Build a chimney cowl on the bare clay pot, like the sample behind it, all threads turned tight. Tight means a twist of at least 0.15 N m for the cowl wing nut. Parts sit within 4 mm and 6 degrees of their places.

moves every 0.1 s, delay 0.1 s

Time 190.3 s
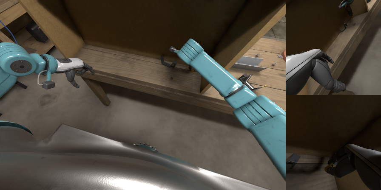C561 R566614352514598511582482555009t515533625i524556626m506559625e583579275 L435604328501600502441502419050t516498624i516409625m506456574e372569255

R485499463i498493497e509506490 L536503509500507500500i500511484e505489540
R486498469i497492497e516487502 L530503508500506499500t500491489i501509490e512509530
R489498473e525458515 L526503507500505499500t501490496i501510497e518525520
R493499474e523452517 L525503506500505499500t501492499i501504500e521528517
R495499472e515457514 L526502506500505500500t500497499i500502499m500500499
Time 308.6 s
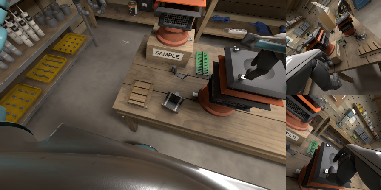C561 R576562305511599509559486579011t517527607i518565607m506543568e621510247 L451561372500600500402500482015t517474606i517432607m506456574e399542313

R504504509502496501500t498485514i498518515
R502504510t499482516i499518516m500500502
R500503515t501483511i500515511
R500502520t499489505m500500501
R507502519t502497502
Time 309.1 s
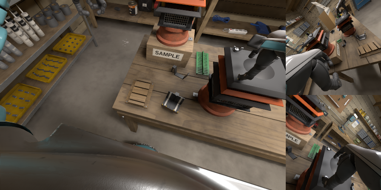C561 R577563311509599513554484583053t514500623i515594625m506543573e623513246 L451561372500600500402500482015t517474606i517432607m506456574e399542313

R515501514t503500501
R520500501t502502501
R518500490t499502500
R508500482
R497501480t495501499
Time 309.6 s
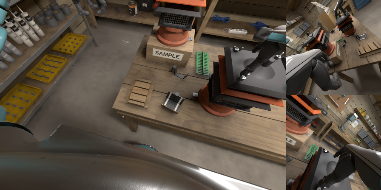C561 R584564315508599513554484583059t520497625i515597626m506543574e625516243 L451561372500600500402500482015t517474606i517432607m506456574e399542313

R486500486t496499499
R480500496t497497499
R481500509
R489501518t501497499
R502500520
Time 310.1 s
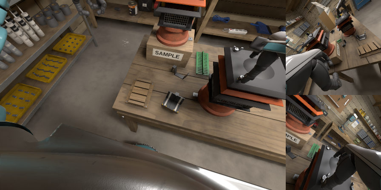C561 R578564311509599513554484583059t512496624i515597626m506543574e623515245 L451561372500600500402500482015t517474606i517432607m506456574e399542313

R513500516t503502501
R520500504t502503501e506504487
R520501493e510504479
R512501483t496504501
R501501479
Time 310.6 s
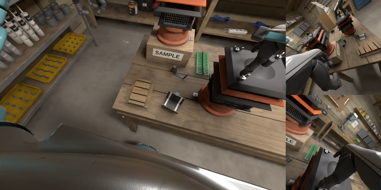C561 R584564315509599513554484583059t518496624i515597626m506543574e625516243 L451561372500600500402500482015t517474606i517432607m506456574e400542312

R489501484t497500500
R481500493t498498499
R481500505t499497499
R486500515
R498500520t503499500
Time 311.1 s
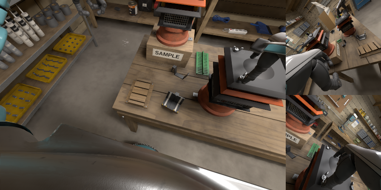C561 R579564310509599513554484583058t512497624i515597626m506543574e624515245 L451561372500600500402500482015t517474606i517432607m506456574e399542313

R510500519
R518501508t503503501e505503490
R521501496t500504501e509505481
R515500486t497504501e509504479
R505500480t496503501
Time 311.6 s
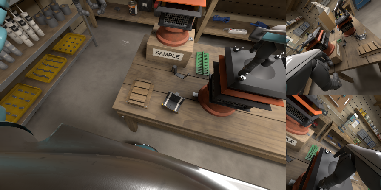C561 R583564316508599513554484583059t519496624i515597626m506543574e624515244 L451561372500600500402500482015t517474606i517432607m506456574e400542312

R492500482t496501500
R482500489t497499500
R480501501t498497499
R483501512
R495500520t503498500
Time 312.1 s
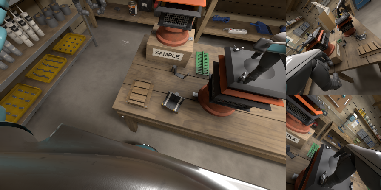C561 R579564309509599513554484583057t511499625i515597626m506543574e624514244 L451560372500600500402500482015t517474606i517432607m506456574e399542313

R507500521
R517500512t504503501
R521501500t501505501
R516501488
R508500481e507502481
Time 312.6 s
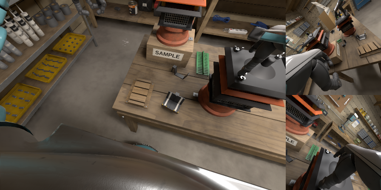C561 R583564316509599513554484583060t518495624i515597626m506543574e624516245 L451560372500600500402500482015t517474606i517432607m506456574e399542312

R496500481t496501500e502498491
R485500486t496498499e497495504
R480501498e491492517
R481501509t500496499
R489500514
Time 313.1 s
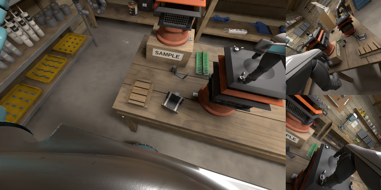C561 R580565309509599514554484583056t512499624i515597626m506543574e624515243 L451561372500600500402500482015t517474606i517432607m506456574e399542313

R498500514t503499500
R502500508t504501501
hold
Rt503504501
Rt502505501
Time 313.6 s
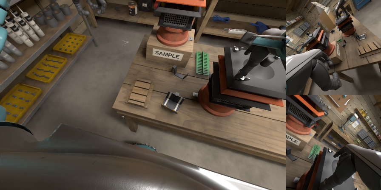C561 R577565314509599513554484583062t515493624i515597626m506543574e622514248 L451561372500600500402500482015t517474606i517432607m506456574e399542313

hold
Rt501505501
hold
Rt500504501
Rt500504501
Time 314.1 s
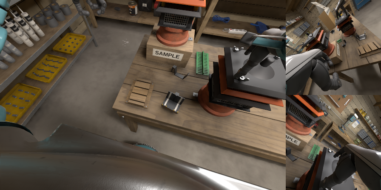C561 R577565314509599513554484583059t516496624i515597626m506543574e622514248 L451561372500600500402500482015t517474606i517432607m506456574e399542313

hold
R500495501t499504500
R500488501
R498484494
R496484484
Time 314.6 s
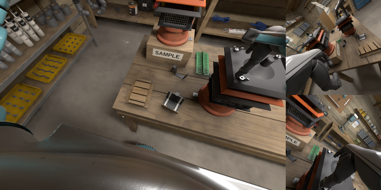C561 R577563314508599513554484583058t516497624i515597626m506543574e622513248 L451561372500600500402500482015t517474606i517432607m506456574e399542313

R494486476t499499500
R492488471t500497500e502490487
R493492477
R497496489
hold
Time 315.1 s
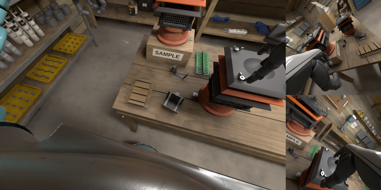C561 R574555303509599514554484583058t515497625i515597626m506543574e622509243 L451561372500600500402500482015t517474606i517432607m506456574e399542313

hold
R500500500i500501500
R500498498t500506500i500495500
R500494497500499500500t500509498i500489495
R500491498499494500500t500511491i500490494
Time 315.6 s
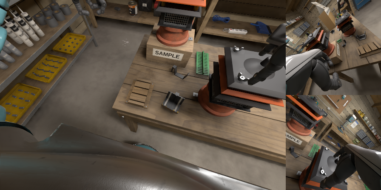C561 R574555302509599513554484583057t515498625i515597626m506543574e622509242 L451560372500600500402500482015t517474606i517432607m506456574e399542313

R500489500498486501500t500511485i500491488
R501493501497477502500t501510484i501490485
R501497502497470502500t501510489i501489488
R501501502496465501500t501513495i501490494
R501503502495462500500i501491498
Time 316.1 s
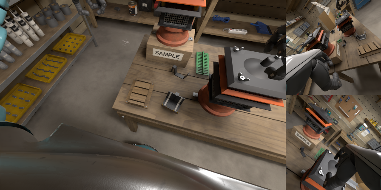C561 R574551302503599511526489596029t516515608i516577609m506543574e627514232 L451560372500600500402500482015t517474606i517432607m506456574e399542313

R501504502495461500500t501511500i501488500e506515482
R501504503496461500500t501507500i501495500
R500505503497461499500i501495500
R500506502497461498500t500504500i500497500
R500506501498461498500t500498498i501494498m500500499
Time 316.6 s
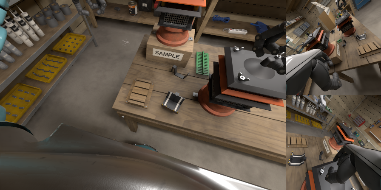C561 R574553303498600503458497591010t518530607i518565608m506543574e631522225 L451560372500600500402500482015t517474606i517432607m506456574e399542313

R500506501499461498500t500497499i500498500m500501500
R500507501499463499500t500501500e496501519
R500507500500465499500t501506498i501495498m500500499e496500520
R500507500500469499500t500501500i500501500m500500501e496501518
R500507500500474500500t500502499i500498499m500499500
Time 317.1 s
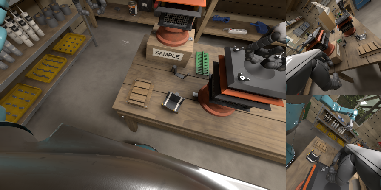C561 R574556303500600500410500544006t518531606i518561607m506544574e629524234 L451560372500600500402500482015t517474606i517432607m506456574e399542313

R500508500500479500500t500499501i499503501m500500501
R500512500500485500500t500500501
R500523500500492500500
R500533500
R500528500
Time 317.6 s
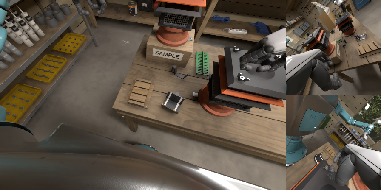C561 R574563303499600500401499512006t518532606i518562607m506544574e628527240 L451561372500600500402500482015t517474606i517432607m506456574e399542313

R500515500500502499500
R500505500500514499500e503498489
R501501500500528500500e506496477
R501499499501540500500
R501500499500547500500
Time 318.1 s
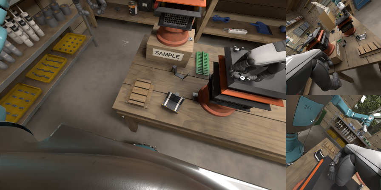C561 R574571303500600500405500531006t518532606i518562607m506544574e630529236 L451561372500600500402500482015t517474606i517432607m506456574e399542313

R501500500500549500500
R501500500500549500500
R501500500501549501500i500499501
R501500500501548501500
R502499500500545500500e496489516
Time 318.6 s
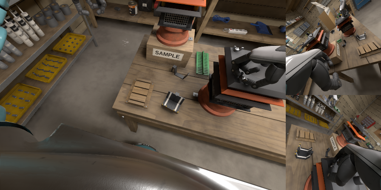C561 R574571303501600500462501593006t516532607i518563607m506544574e631528226 L451560372500600500402500482015t517474606i517432607m506456574e399542313

R502500500500539500500
R502500500501526500500t503501499
Rt504501499
Rt506501499
Rt506502499
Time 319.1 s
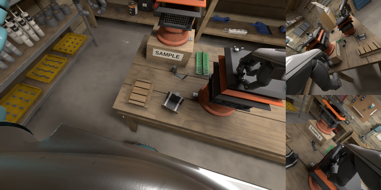C561 R575571303500600501515499599007t514531607i518562608m506544574e630524233 L451561372500600500402500482015t517474606i517432607m506456574e400542313

Rt507500498i499501499
R502499500499495500500t507496499i498505499
R502498501499487500500t507495499i497506499
R502486501500486501500t506495500i497507500
R499474501500488501500t504496500e500491492 Le500500501
